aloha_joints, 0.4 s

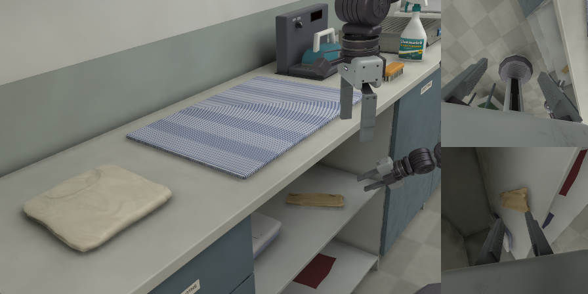R joints -49 43 -24 113 53 -19 -55, 248 -439 562, 76 -37 -53, -52 13 -84, 40. L joints 148 12 -133 84 -74 58 148, 503 150 1076, 0 0 -100, 0 -100 0, 104. Torso joints 564. Camera 791 920 1423, -2 -90 -43, -99 7 -8
[2.578, 0.213, -2.315, 1.467, -1.298, 1.007, 2.579, 1.00, -0.851, 0.756, -0.427, 1.966, 0.932, -0.339, -0.964, 0.38, 0.564]

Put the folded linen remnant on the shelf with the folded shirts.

[2.578, 0.213, -2.315, 1.467, -1.298, 1.007, 2.579, 1.00, -0.854, 0.755, -0.425, 1.970, 0.936, -0.336, -0.969, 0.38, 0.564]
